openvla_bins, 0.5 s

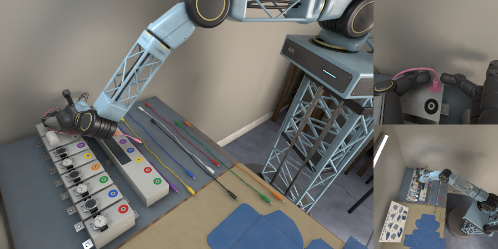R -484 -48 838, -77 -18 61, 62 -41 67, 18, tips 0 -22 157, 30 115 165, 0 19 159, -30 118 163. Base. Camera 612, 9 -79 -61

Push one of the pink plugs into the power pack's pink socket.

181 98 74 123 134 85 41 128 129 128 128 131 126 128 126 128 128 130 126 128 128 128
